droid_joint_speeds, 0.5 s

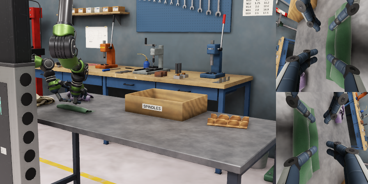R joints -33 -31 105 16 -64 11, 306 -39 68, 64 41 -65, 72 -1 70, 23, tips 0 -21 146, 12 19 146, -12 19 147. L joints -28 -31 106 18 -65 5, 308 51 68, 63 -43 -65, -72 1 -69, 23, tips 0 21 146, 12 -19 147, -12 -19 147. Torso joints 839. Base. Camera -1076 -1496 458, 79 59 -17, 60 -80 0

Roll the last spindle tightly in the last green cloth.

[-0.03, -0.01, 0.00, 0.00, 0.02, 0.03, 0.82, 0.000, 0.000, 0.000, 0.000, 0.000, 0.000, 0.000, 0.000, 0.000, -0.03, -0.02, 0.00, 0.00, 0.02, 0.02, 0.81, 0.000, 0.000, 0.000, 0.000, 0.000, 0.000, 0.000, 0.000, 0.000, 0.000, 0.000, 0.000, 0.000]
